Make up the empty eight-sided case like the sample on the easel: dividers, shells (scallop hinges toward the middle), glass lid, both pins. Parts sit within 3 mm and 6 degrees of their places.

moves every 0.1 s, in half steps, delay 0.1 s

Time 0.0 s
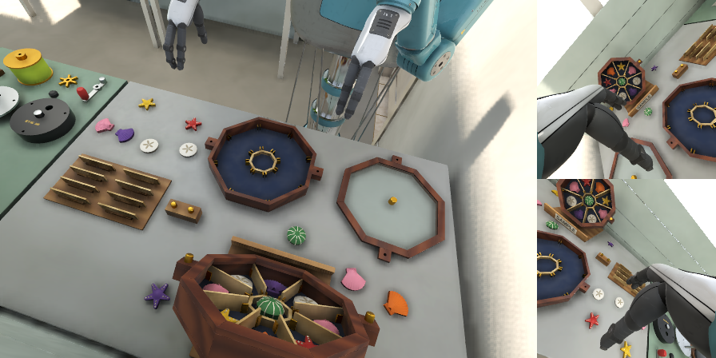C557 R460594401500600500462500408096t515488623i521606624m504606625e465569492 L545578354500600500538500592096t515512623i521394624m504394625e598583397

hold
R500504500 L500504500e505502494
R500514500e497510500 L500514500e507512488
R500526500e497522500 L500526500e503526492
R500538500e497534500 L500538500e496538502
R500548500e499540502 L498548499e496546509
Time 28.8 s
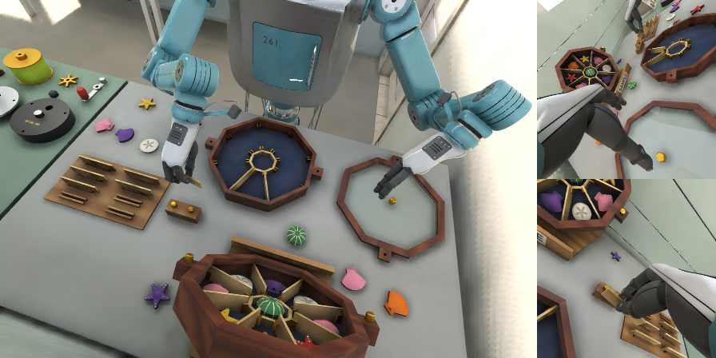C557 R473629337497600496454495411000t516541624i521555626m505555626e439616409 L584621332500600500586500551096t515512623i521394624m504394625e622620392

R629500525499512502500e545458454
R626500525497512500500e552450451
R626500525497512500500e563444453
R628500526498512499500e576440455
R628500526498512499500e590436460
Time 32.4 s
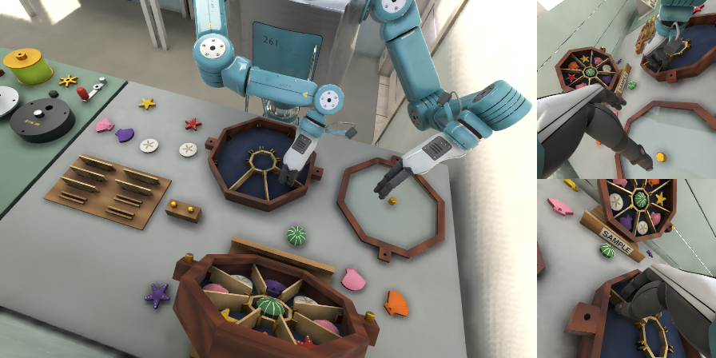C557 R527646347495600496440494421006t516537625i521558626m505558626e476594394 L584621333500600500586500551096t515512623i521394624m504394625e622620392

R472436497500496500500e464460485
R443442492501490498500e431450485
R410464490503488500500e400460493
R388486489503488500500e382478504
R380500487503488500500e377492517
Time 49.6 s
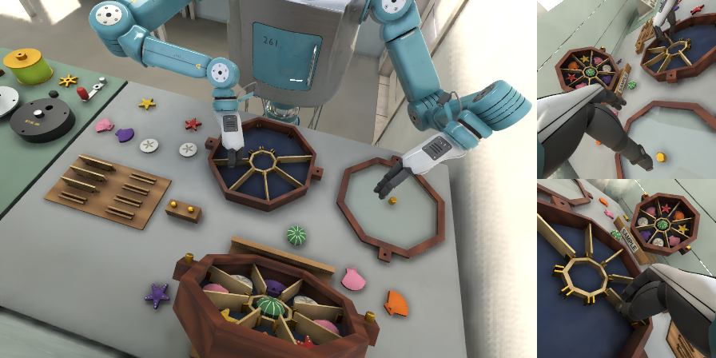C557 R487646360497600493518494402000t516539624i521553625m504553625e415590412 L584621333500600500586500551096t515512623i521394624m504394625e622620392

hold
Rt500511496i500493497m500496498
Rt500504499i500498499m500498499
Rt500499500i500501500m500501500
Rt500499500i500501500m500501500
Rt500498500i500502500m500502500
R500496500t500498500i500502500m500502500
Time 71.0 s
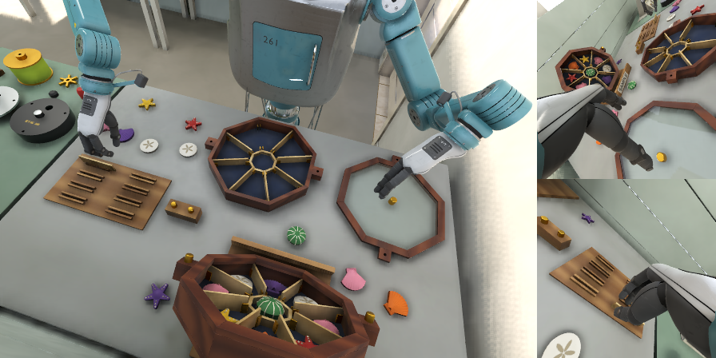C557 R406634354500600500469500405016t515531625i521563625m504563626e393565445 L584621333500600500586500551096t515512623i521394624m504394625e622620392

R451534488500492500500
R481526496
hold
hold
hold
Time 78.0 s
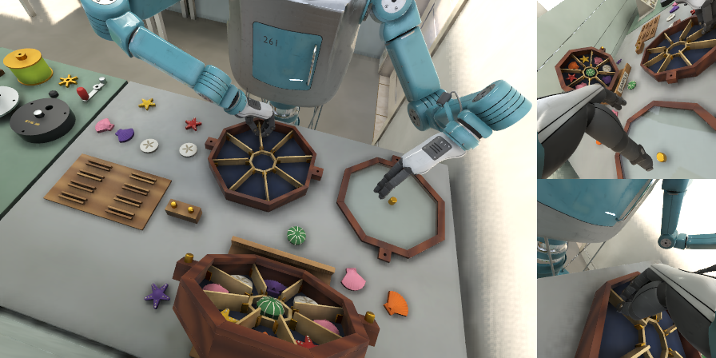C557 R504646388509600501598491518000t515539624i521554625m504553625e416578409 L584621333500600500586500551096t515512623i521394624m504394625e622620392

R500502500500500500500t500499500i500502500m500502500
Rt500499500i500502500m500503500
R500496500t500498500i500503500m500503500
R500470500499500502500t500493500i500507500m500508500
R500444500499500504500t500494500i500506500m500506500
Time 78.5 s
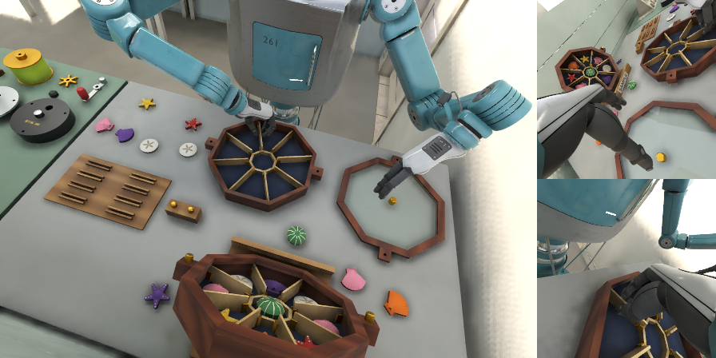C557 R504646388508600502598492518006t515536625i521557626m504557626e416577409 L584621332500600500586500551096t515512623i521394624m504394625e622620392

R502436501497500510500t500496500
R502446501496500515500e513440490
R502468501499500512500
R500488500
hold
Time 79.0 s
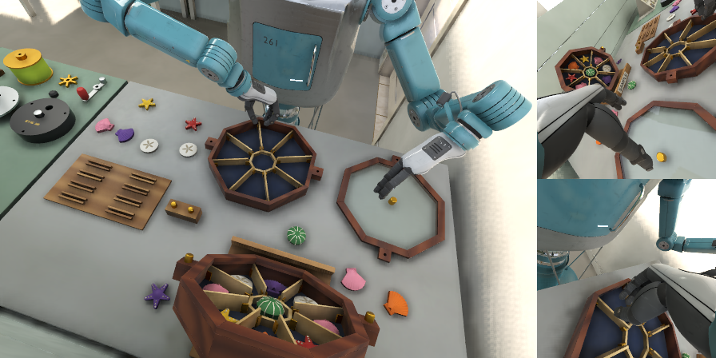C557 R504633388500600500598500518016t515531625i521563626m504562626e418567407 L585621333500600500586500551096t515512623i521394624m504394625e622620392

hold
hold
Rt500499500i500502500m501500499
Rt500490502i500512503m501492492
Rt500475502i498528502m501481476
Rt500466500i495535498m501483462
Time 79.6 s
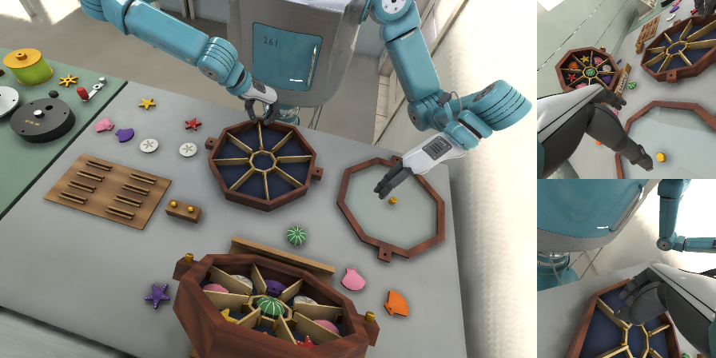C557 R504633388500600500598500518028t515521627i520576629m505552615e418567407 L584621332500600500586500551096t515512623i521394624m504394625e622620392

Rt500468497i495529495m501490463
Rt500479496i498517496m501499477
Ri499507498m501499490
Rm501500495
Rm500501496
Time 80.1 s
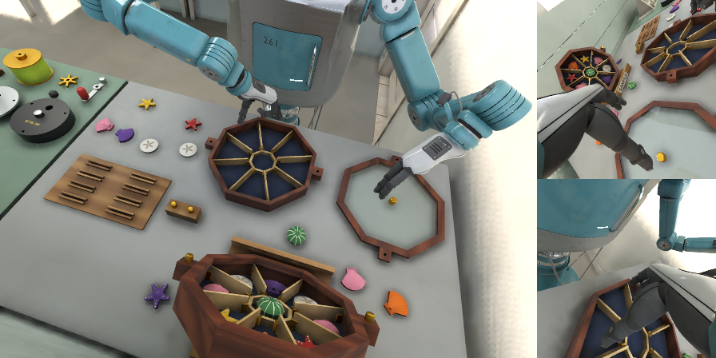C557 R504633388500600500598500518070t515489623i516606624m506542578e418567407 L584621333500600500586500551096t515512623i521394624m504394625e622620392

R497500500t500507501i499492501
R480500503500504500500t500513501i499486501
R457500508500506500500t500515501i499484501
R429500511500510500500t500513500i500486500
R408500513500514500500t500512500i500486500e432502577
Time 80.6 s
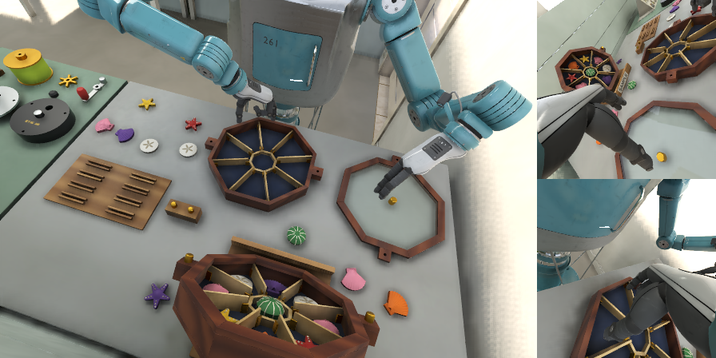C557 R498633389500600500599500515049t515502624i515590625m506543574e410567414 L584621332500600500586500551096t515512623i521394624m504394625e622620392

R395500516500516500500t500514500i500487500e433500589
R390500517500516500500t500513500i500489500e434504601
R387500517500516500500t500510500i500495500e443510605
R388502516502516501500t500498500e455510604
R397508517502516501500t501502499i501494499m500500499e469508592
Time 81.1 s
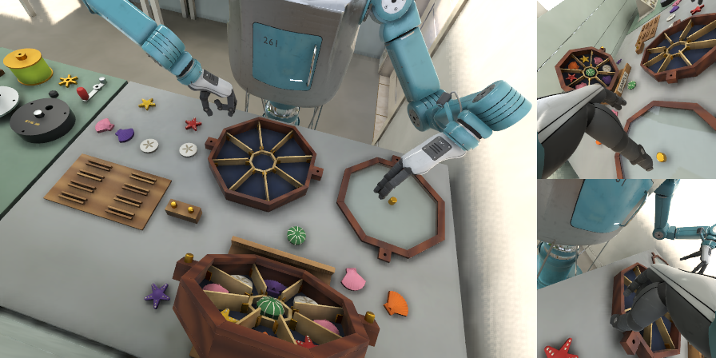C557 R469633393501600499600499500024t515520624i515574625m506543574e394569441 L584621332500600500586500551096t515512623i521394624m504394625e622620392

R409516514502516501500t500501500i500498500m500500501
R438526509502512501500t500503500i500498500m500500501
R466532505500508503500t500509499i500493499m500500498
R487522500t500502500i500499500m500501500
R496508499500502500500t500507499i500494499m500500499
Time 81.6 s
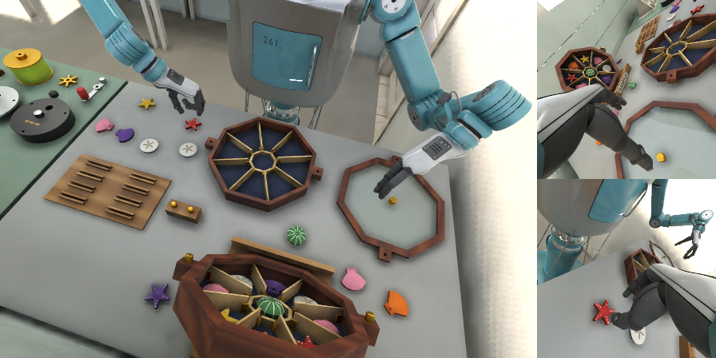C557 R452639396500600500599500489017t515524624i515568625m506543573e391572453 L584621333500600500586500551096t515512623i521394624m504394625e622620392

Rt500497501i500504501m500500501
Rm500500501
hold
R502510501t500498500
R502528501
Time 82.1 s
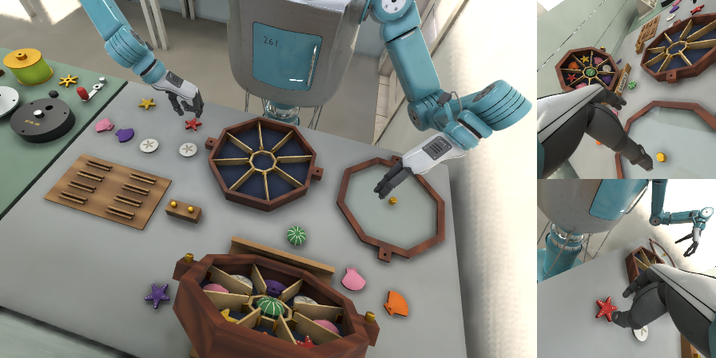C557 R452639395500600500599500489021t515522625i516572625m506544574e391572453 L584621333500600500586500551096t515512623i521394624m504394625e622620392

R502540501
R499542502
R499536502
R500532500
R500520500
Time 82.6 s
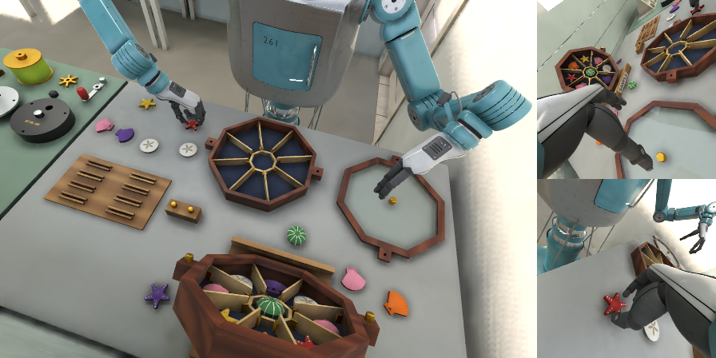C557 R452649396500600500599500489022t515521624i516572625m506544574e391576450 L584621333500600500586500551096t515512623i521394624m504394625e622620392

R500508500
hold
Ri499501500
hold
Rt500504500i500497500
Rt500505500i500495500
R500504500503500500500
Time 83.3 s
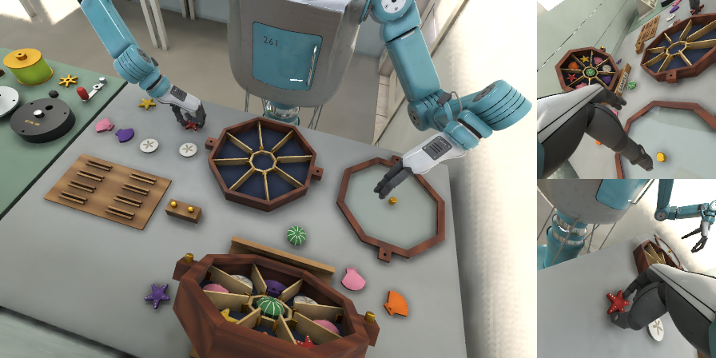C557 R452650396500600500599500489019t515523625i515571626m506544574e392576450 L584621333500600500586500551096t515512623i521394624m504394625e622620392

Rt500505500i500494500
Rt500505500i500494500
R499504502499500502500t500505500i500494500
Rt500505500i500493500
Rt500501500i500496499
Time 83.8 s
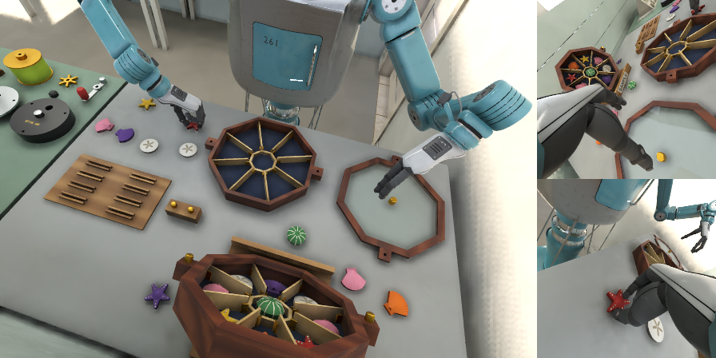C557 R453650396500600500599500489012t515529625i515567626m506544574e392576450 L585621333500600500586500551096t515512623i521394624m504394625e622620392

Rt500504499i501493498m500500499
Rt500506498i501490497m500500497
hold
Rt500507498i501491498m500500497
R497498500499502502500m500500497
R497476500499510502500m500500497
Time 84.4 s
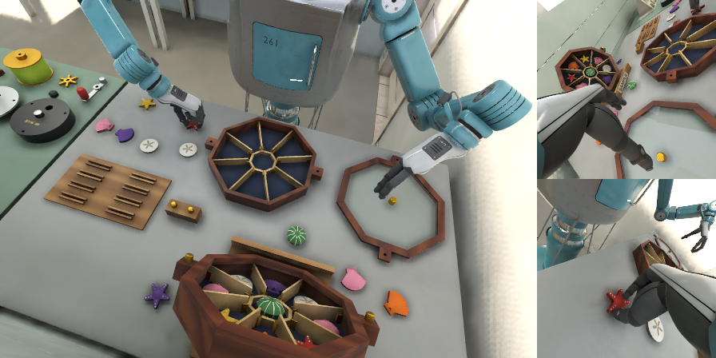C557 R452650396500600500599500489011t515529624i515565626m506544571e391576451 L584621333500600500586500551096t515512623i521394624m504394625e622620392

R502446497500522500500
R516420485500534500500t500505499i501494499m500500497e496472522
R537416470500544500500i501495499e500468500
R563444447500546500500m500500499e510466450
R583476430501546498500m500500501
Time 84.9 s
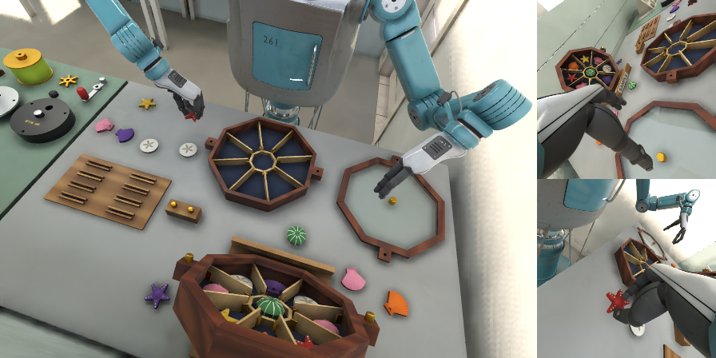C557 R457634391500600499592500462011t515528624i515565626m506544567e392569450 L584621333500600500586500551096t515512623i521394624m504394625e622620392

R593494423501544498500
R595498424500542500500t501506499
R595500424498542499500t501507498i501493498
R595502421498542499500m500500499
R596502419498544499500t501508498i501492498m500500498
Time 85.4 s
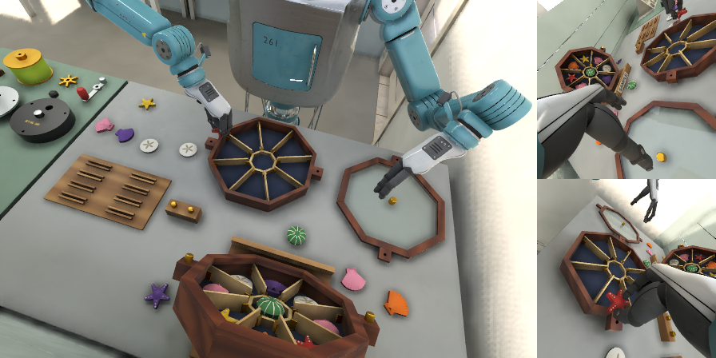C557 R482633372499600500571501430011t515529624i515565626m506544568e406566420 L584621333500600500586500551096t515512623i521394624m504394625e622620392

R595502421498544499500
R595500421498544499500m500501498e599512412
R592502421498542499500e610510420
R591506423500542500500e617514431
R581514433500540500500e611520446
